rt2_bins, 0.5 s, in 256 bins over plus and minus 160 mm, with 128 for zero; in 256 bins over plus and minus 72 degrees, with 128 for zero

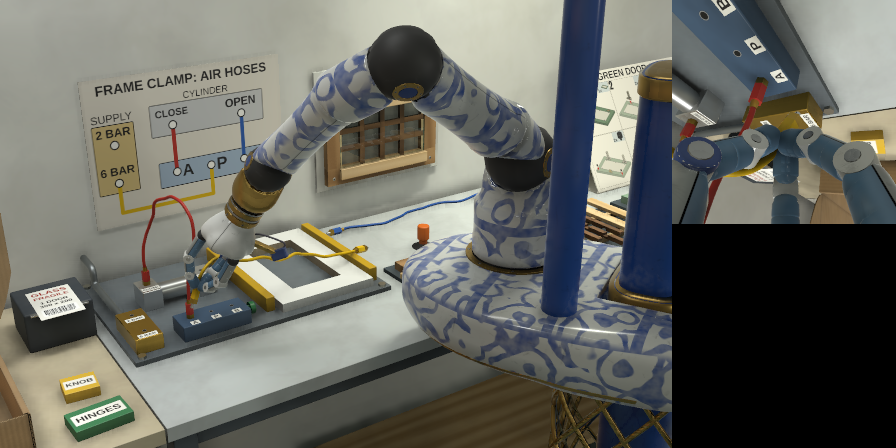R 518 250 927, 51 12 -85, -8 99 9, 0, tips 0 -11 146, 4 1 145, -8 6 147. Base. Camera -359 1292 1587, 47 -80 -38, -87 -50 -2

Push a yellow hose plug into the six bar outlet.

0 189 166 116 101 139 134 255 128 121 131 133 131 133 120 133 133 128 128 128
